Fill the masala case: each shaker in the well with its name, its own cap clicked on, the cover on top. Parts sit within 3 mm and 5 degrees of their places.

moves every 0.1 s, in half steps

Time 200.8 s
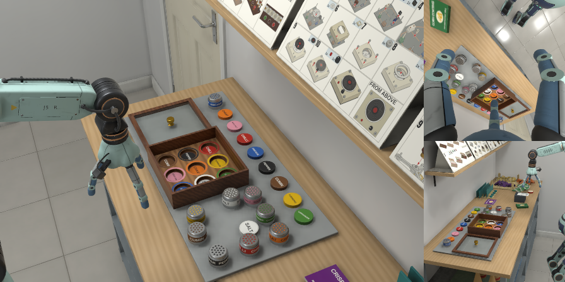C538 R439716485500600501436500577142t500418647i571541647m429541647e361636447

hold
R500492500
R501476502e499480498
R503462503502500499500e500460500
R505458503e502450499
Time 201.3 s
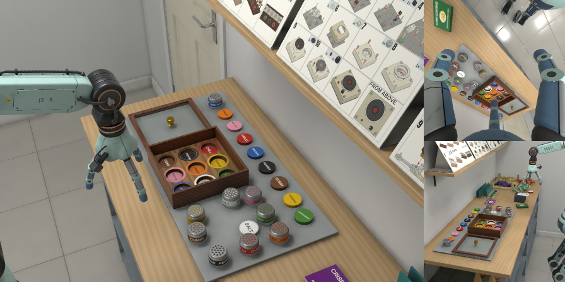C538 R438710485501600501436500577142t500418647i571541647m429541647e361632447

R504476502e503460500
R497494497498500501500e503478500
R493502495498500501500
hold
hold
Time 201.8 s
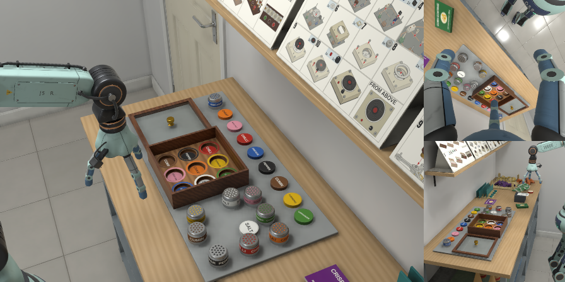C538 R439708485500600501436500577142t500418647i571541647m429541647e362626447

hold
hold
B501502499
B503505496
B505510493
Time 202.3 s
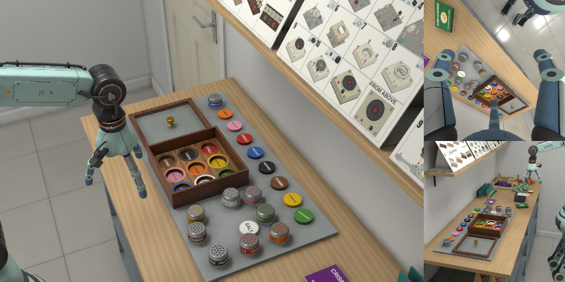C538 R439708485500600501436500577142t500418647i571541647m429541647e361626448

B508515490
B510519488
B512523485
B513526483
B515529480
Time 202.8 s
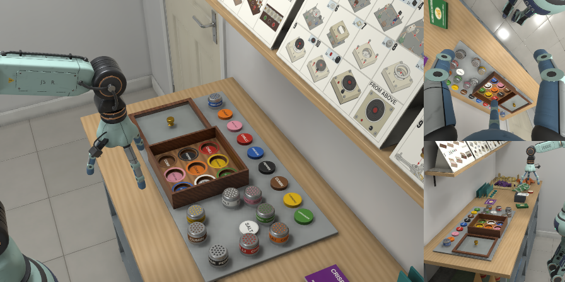C538 R438708493500600501440499580142t500418647i571541647m429541647e359626460

B517532479
B518534477
B519536476
B519536476
B519537476
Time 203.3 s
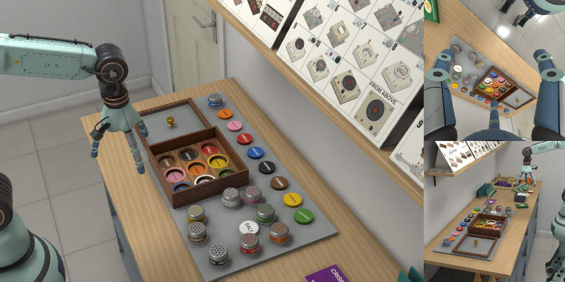C538 R438708509500600501448500585142t500418647i571541647m429541647e356626481

B519537475
B519536476
B518534477
B517532478
B516531479
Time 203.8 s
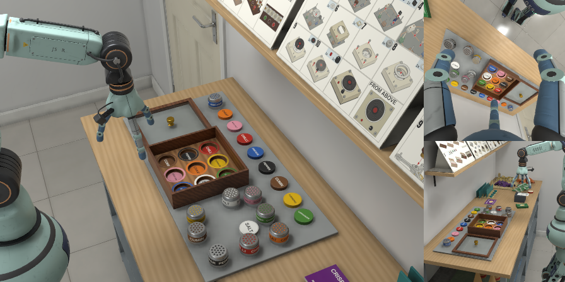C538 R439708521501600501455500589142t500418647i571541647m429541647e355626502

B515528481
B513524484
B511521486
B508517489
B506512492
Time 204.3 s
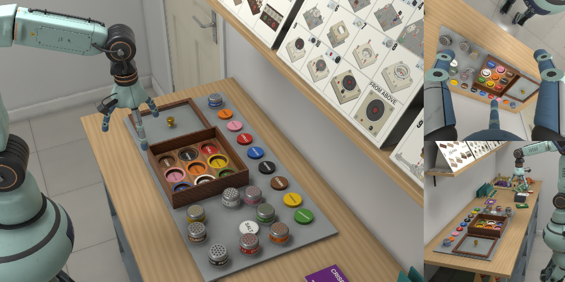C538 R440708531501600501461500592142t500418647i571541647m429541647e355626517

B504507495
B502503498
hold
hold
hold
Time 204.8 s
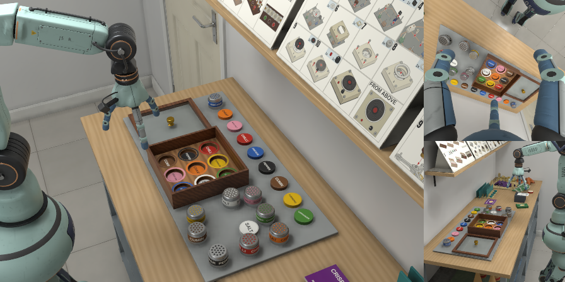C538 R440708532501600501461500592142t500418647i571541647m429541647e355626519

hold
hold
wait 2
R514516488t500511500i491495500m509495500
R529534475500502500500t500512500i490494500m510494500
R539544469t500510499i491495499m509495499
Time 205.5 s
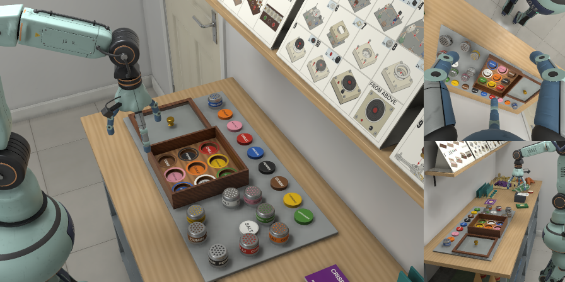C538 R443711529500600501462500592129t500427647i563536647m437536647e359626519

R542546466500502500500t500507499i491495499m509495499
R542548463500504500500t500506500i490494500m510494500
R542550463499504498500t500506500i489494500m511494500
R542548463499504498500t500506500i489494500m511494500
R542548463499504498500t500507500i490494500m510494500
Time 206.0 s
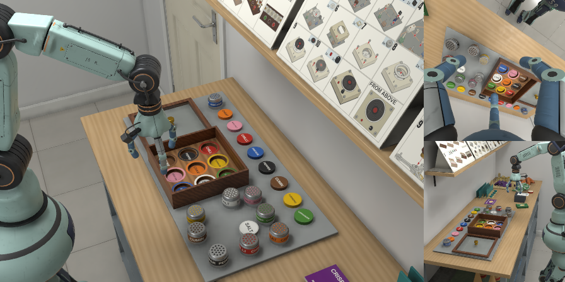C538 R454723520500600501464499593103t500437647i550529647m450529647e374629519

R542548463499504498500t500508500i490494500m510494500
R542550463500506500500t500508500i490494500m510494500
R542550463500506500500t500509500i490494500m510494500
R544548465499504498500t500509500i496498500m504498500
R541548465499504498500t500511500i496498500m504498500
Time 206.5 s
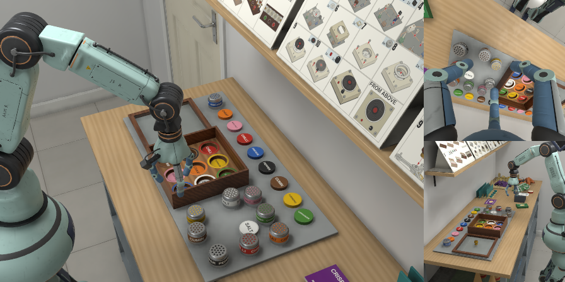C538 R466737510499600501469499595071t500450647i535520647m465520647e390634516

R542548463499506498500t500512500i497498500m503498500
R542548463t500503500i494496499m506496499
R542550463499504498500t500513497i480488494m520488494
R542550463499506498500t500505499i494497499m506497499
R544548465t500501500i505503501m495503501
